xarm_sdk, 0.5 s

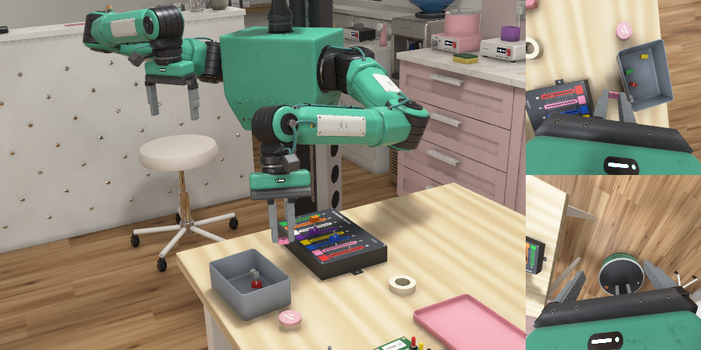R 578 -1 1047, 0 0 -100, 0 -100 0, 110. L 777 396 895, 23 15 -96, 56 -83 1, 19. Camera 1659 914 1414, -79 -50 -36, -51 86 -6
right.set_servo_cartesian([577.7, -0.6, 1046.7, 179.9, 0.1, 0.0])
right.set_gripper_position(850)
left.set_servo_cartesian([776.8, 396.4, 895.2, 179.5, -15.7, 34.4])
left.set_gripper_position(145)

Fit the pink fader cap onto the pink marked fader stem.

right.set_servo_cartesian([577.9, -1.0, 1046.6, 179.9, 0.1, 0.0])
left.set_servo_cartesian([683.6, 451.7, 879.1, 179.6, -15.2, 52.9])
left.set_gripper_position(0)
